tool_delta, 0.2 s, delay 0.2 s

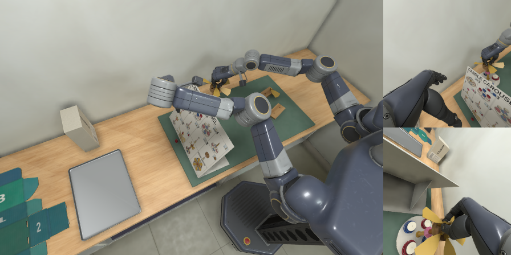R 162 758 715, -6 98 16, -99 -7 8, 0, tips 16 38 124, 17 52 126, 6 45 63, -10 43 56, -22 42 51. L -44 563 471, 17 97 15, 28 10 -96, 96, tips 15 12 123, 21 -106 124, 4 -106 125, -13 -107 122, -28 -104 102. Base. Camera 981, 3 86 51, 100 -4 0

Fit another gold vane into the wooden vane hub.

R500500504500500500501t503518493i503482492m500500500r500499499l501499500 L500500500500500500500
